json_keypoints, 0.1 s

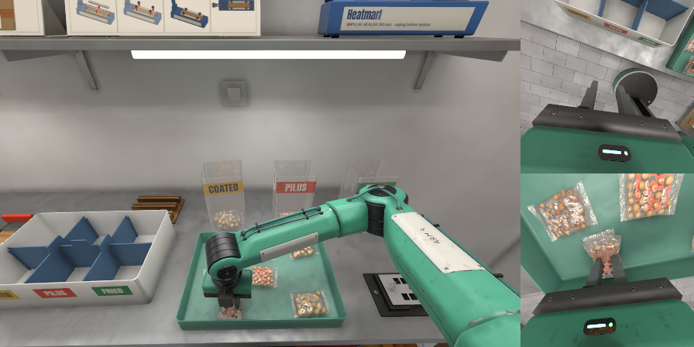R 413 23 843, 0 0 -100, -18 -98 1, 19. L 329 471 1125, 15 0 -99, 2 -100 0, 36. Base. Head -9 34. Camera 141 -11 1439, 81 -12 -57, -15 -99 0
{"right": {"points": [413.5, 23.3, 963.1, 416.7, 41.8, 843.0, 409.8, 3.7, 843.2]}, "left": {"points": [311.4, 471.4, 1243.9, 329.3, 443.5, 1125.3, 328.3, 499.1, 1125.1]}, "base": [0.0, 0.0, 0.000], "head": [-0.150, 0.601]}

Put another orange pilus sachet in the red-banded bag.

{"right": {"points": [414.2, 22.7, 970.8, 417.5, 41.5, 850.8, 410.6, 3.7, 850.8]}, "left": {"points": [311.3, 471.1, 1244.0, 329.3, 443.4, 1125.3, 328.3, 498.9, 1125.2]}, "base": [0.1, 0.0, 0.000]}
